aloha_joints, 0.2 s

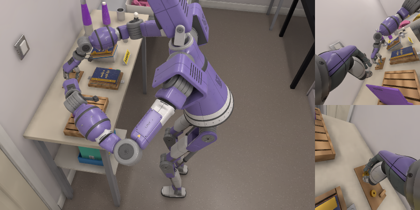R joints 84 27 -71 61 71 -48 -8, 646 -105 891, 1 -1 -100, 79 61 0, 12, tips 15 33 124, 24 61 125, 6 60 125, -10 40 60. L joints 63 56 -40 107 95 -44 -28, 518 128 1056, 24 -39 -89, -47 75 -46, 13, tips 15 -33 124, 24 -61 125, 7 -61 125, -10 -40 66. Torso joints 476. Base. Camera 27 939 2012, 8 -64 -77, -99 -15 2
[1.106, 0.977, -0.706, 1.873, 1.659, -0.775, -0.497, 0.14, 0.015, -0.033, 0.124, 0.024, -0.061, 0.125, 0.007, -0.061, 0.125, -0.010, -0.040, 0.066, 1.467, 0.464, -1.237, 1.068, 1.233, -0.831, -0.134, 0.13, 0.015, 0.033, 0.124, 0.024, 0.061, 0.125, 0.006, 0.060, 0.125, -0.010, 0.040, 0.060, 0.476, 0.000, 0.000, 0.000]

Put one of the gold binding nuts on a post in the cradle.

[1.105, 0.977, -0.707, 1.873, 1.658, -0.775, -0.498, 0.14, 0.015, -0.033, 0.124, 0.024, -0.061, 0.125, 0.006, -0.060, 0.125, -0.010, -0.040, 0.066, 1.501, 0.509, -1.228, 1.106, 1.415, -0.906, -0.392, 0.00, 0.016, 0.045, 0.120, 0.023, 0.054, 0.123, 0.006, 0.055, 0.123, -0.010, 0.041, 0.057, 0.477, 0.000, 0.000, 0.000]
